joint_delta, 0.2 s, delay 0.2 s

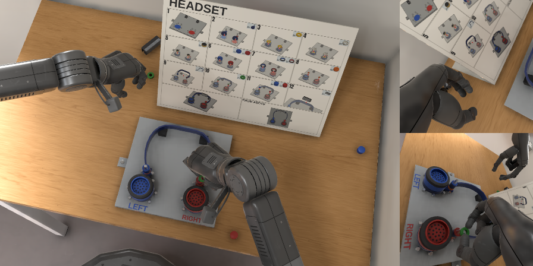R joints 17 36 -22 115 57 -78 -26, 393 -164 70, -1 -1 -100, 49 87 -1, 5, tips 18 32 106, 18 60 107, 7 45 65, -10 41 58, -22 41 53. L joints 81 27 -101 81 62 -39 33, 571 53 82, 0 0 -100, -82 57 0, 26, tips 15 -26 124, 23 -67 126, 6 -68 125, -10 -40 66, -22 -39 59. Torso joints 301. Base. Camera 116 -204 1083, 35 6 -93, 21 -98 1

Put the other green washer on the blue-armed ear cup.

R513489490487504501487495t500503499i500497499m500500500r500500500l501499501 L479397537342426428659501t500500500i500500500m500501500r500500500l500500500 B500500500
